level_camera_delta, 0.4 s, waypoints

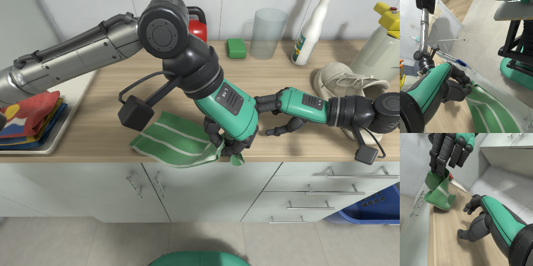R 149 357 299, -50 84 22, -76 -55 35, 49, tips 15 15 124, 23 79 125, 6 79 125, -10 40 66, -21 39 59. L 44 300 198, -4 98 17, -91 -11 40, 0, tips 15 -40 123, 23 -54 125, 5 -52 124, -10 -43 56, -22 -41 51. Base. Head 0 46. Camera 1292, 0 80 60, 100 0 0

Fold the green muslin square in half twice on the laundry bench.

R503498498497507508499t500500500i500499500m500500500r500500500l500500500 L499490526496498497500t503478490i498512495m500509495r500500500l500500500 B500500500
